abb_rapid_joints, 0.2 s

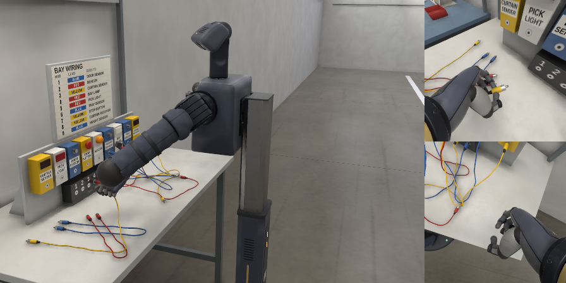R joints -34 66 42 110 78 -95 17, 312 -490 208, -50 21 -84, 84 -12 -53, 10, tips 18 29 107, 17 65 108, 6 43 75, -10 40 66, -22 39 60. L joints 50 38 -88 118 14 -97 159, 471 136 89, 40 -33 -85, -41 -90 16, 2, tips 19 -34 106, 19 -58 108, 7 -45 62, -11 -43 55, -22 -42 50. Torso joints 831. Base. Camera -420 1534 803, 29 -91 -29, -95 -31 2
T_ROB_R: MoveAbsJ [-34.3,65.6,42.1,110.3,77.9,-94.9,16.6], vmax, fine, tool0;
T_ROB_R: g_MoveTo 10.3;
T_ROB_R: Set_thumb [17.7,29.1,106.6];
T_ROB_R: Set_index [17.4,65.4,108.1];
T_ROB_R: Set_middle [6.2,43.5,74.5];
T_ROB_R: Set_ring [-10.1,40.1,66.0];
T_ROB_R: Set_little [-21.7,38.8,59.8];
T_ROB_L: MoveAbsJ [49.5,38.2,-88.1,118.3,13.8,-96.6,158.9], vmax, fine, tool0;
T_ROB_L: g_MoveTo 2.3;
T_ROB_L: Set_thumb [18.6,-34.2,105.9];
T_ROB_L: Set_index [18.8,-58.2,107.9];
T_ROB_L: Set_middle [6.7,-44.9,61.9];
T_ROB_L: Set_ring [-10.6,-43.3,55.2];
T_ROB_L: Set_little [-22.0,-42.0,50.2];
Set_torso [830.6];
Set_base [0.0,0.0,0.0];

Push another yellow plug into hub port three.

T_ROB_R: MoveAbsJ [-34.4,65.5,42.2,110.3,78.0,-95.0,16.6], vmax, fine, tool0;
T_ROB_R: g_MoveTo 10.7;
T_ROB_R: Set_thumb [17.8,28.4,106.8];
T_ROB_R: Set_index [17.3,65.8,108.0];
T_ROB_R: Set_middle [6.1,43.5,74.7];
T_ROB_R: Set_ring [-10.1,40.0,66.0];
T_ROB_R: Set_little [-21.5,38.8,59.8];
T_ROB_L: MoveAbsJ [42.2,30.2,-75.7,109.7,13.8,-94.8,158.3], vmax, fine, tool0;
T_ROB_L: g_MoveTo 0.0;
T_ROB_L: Set_thumb [19.6,-48.2,98.9];
T_ROB_L: Set_index [20.8,-45.2,99.9];
T_ROB_L: Set_middle [6.7,-44.9,62.9];
T_ROB_L: Set_ring [-10.8,-43.4,55.0];
T_ROB_L: Set_little [-22.3,-42.7,49.7];
